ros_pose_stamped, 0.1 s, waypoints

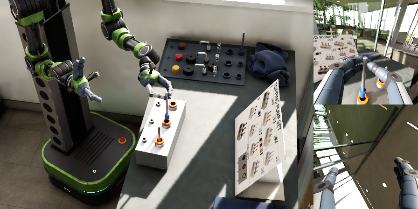R 491 -376 508, 68 -24 69, -65 24 72, 126, tips 0 -75 146, 12 74 147, -12 74 147. L 623 -98 269, 92 -37 -12, -38 -93 0, 4, tips 0 9 145, 12 -12 146, -12 -12 146. Base. Camera 1338 -1191 1551, -40 58 -71, 84 55 -3
right_pose: {position: {x: 0.4911, y: -0.3755, z: 0.5080}, orientation: {x: 0.320, y: 0.226, z: 0.528, w: 0.754}}
right_gripper: {position: 0.1261}
right_thumb: {thumb_x: 0.0000, thumb_y: -0.0749, thumb_z: 0.1456}
right_index: {index_x: 0.0115, index_y: 0.0737, index_z: 0.1467}
right_middle: {middle_x: -0.0115, middle_y: 0.0737, middle_z: 0.1467}
left_pose: {position: {x: 0.6227, y: -0.0976, z: 0.2695}, orientation: {x: 0.736, y: -0.144, z: 0.650, w: 0.126}}
left_gripper: {position: 0.0035}
left_thumb: {thumb_x: 0.0000, thumb_y: 0.0087, thumb_z: 0.1448}
left_index: {index_x: 0.0115, index_y: -0.0116, index_z: 0.1462}
left_middle: {middle_x: -0.0115, middle_y: -0.0123, middle_z: 0.1464}
base: {forward: 0.0000, left: 0.0000, turn_left: 0.000}

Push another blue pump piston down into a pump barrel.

right_pose: {position: {x: 0.4909, y: -0.3750, z: 0.5082}, orientation: {x: 0.324, y: 0.228, z: 0.530, w: 0.750}}
right_thumb: {thumb_x: 0.0000, thumb_y: -0.0748, thumb_z: 0.1456}
right_index: {index_x: 0.0115, index_y: 0.0736, index_z: 0.1468}
right_middle: {middle_x: -0.0115, middle_y: 0.0736, middle_z: 0.1468}
left_pose: {position: {x: 0.6213, y: -0.1030, z: 0.2675}, orientation: {x: 0.735, y: -0.147, z: 0.650, w: 0.129}}
left_gripper: {position: 0.0000}
left_thumb: {thumb_x: 0.0000, thumb_y: -0.0023, thumb_z: 0.1398}
left_index: {index_x: 0.0115, index_y: -0.0014, index_z: 0.1421}
left_middle: {middle_x: -0.0115, middle_y: -0.0006, middle_z: 0.1415}
base: {forward: 0.0001, left: -0.0001, turn_left: 0.000}
